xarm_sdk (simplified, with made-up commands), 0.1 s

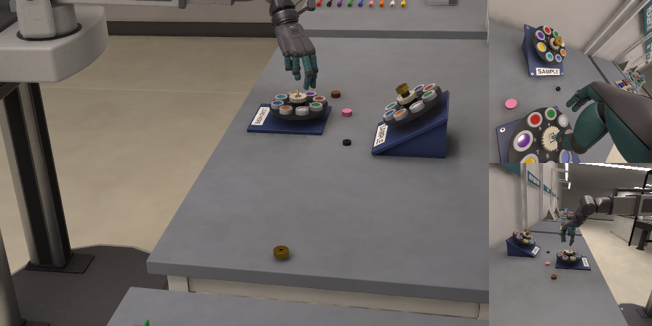R 687 -2 119, 0 0 -100, 55 -84 0, 50, tips 15 15 122, 24 79 123, 6 79 123, -8 31 76, -18 32 66. Base. Camera 969 -1817 831, -21 87 -45, 98 20 -7
arm.set_servo_cartesian([686.8, -2.1, 118.7, 179.9, 0.2, 33.2])
arm.set_gripper_position(453)
arm.move_thumb(14.6, 14.6, 122.1)
arm.move_index(24.0, 79.2, 122.9)
arm.move_middle(6.2, 79.1, 122.8)
arm.move_ring(-8.3, 30.6, 75.7)
arm.move_little(-17.8, 31.5, 66.3)
base.move(0.0, 0.0, 0.0)

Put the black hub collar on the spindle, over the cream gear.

arm.set_servo_cartesian([730.7, -45.1, 125.8, 180.0, 0.4, 32.8])
arm.set_gripper_position(451)
arm.move_thumb(14.7, 14.3, 122.1)
arm.move_middle(6.1, 78.9, 122.7)
arm.move_ring(-8.3, 30.8, 77.7)
arm.move_little(-17.8, 32.3, 70.3)
base.move(-0.1, 0.0, 0.0)
